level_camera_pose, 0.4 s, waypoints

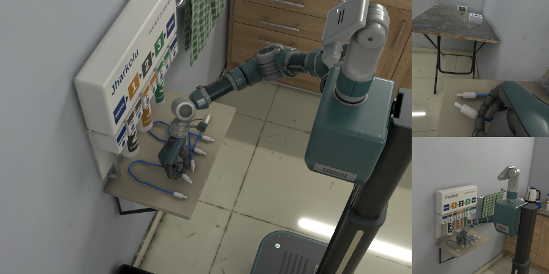R -70 1413 911, 29 91 -29, -70 0 -71, 0, tips 18 38 106, 19 53 108, 7 44 69, -10 40 61, -21 40 55. Camera 1436, 1 80 60, 100 -1 0
R483853478529591471430500429000t500500500i500500500m500500500r500500500l500500500

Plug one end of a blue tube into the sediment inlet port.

R484850477529591471429500430000t503520486i505480485m500500495r500501495l500501497
